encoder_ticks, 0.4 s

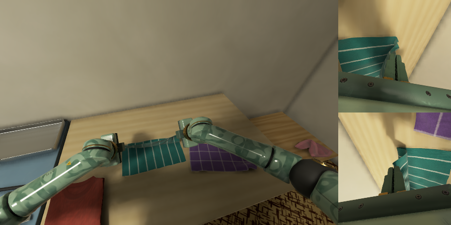R joints 56 24 -71 88 49 -66 -25, 578 -46 875, 56 30 -77, -75 -21 -62, 2. L joints 30 39 -47 114 38 -90 2, 507 213 875, 64 3 -77, 75 21 63, 2. Torso joints 360. Base. Head 0 42. Camera 142 0 1403, 74 0 -67, 0 -100 0
2686,2317,1240,3051,2610,1301,1768,2,2385,2489,1513,3340,2480,1029,2071,2,360,0,0,2048,2049,2525

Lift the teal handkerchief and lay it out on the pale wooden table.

2622,2351,1230,3101,2526,1334,1798,3,2317,2492,1485,3364,2383,1055,2110,0,360,0,0,2048,2049,2526
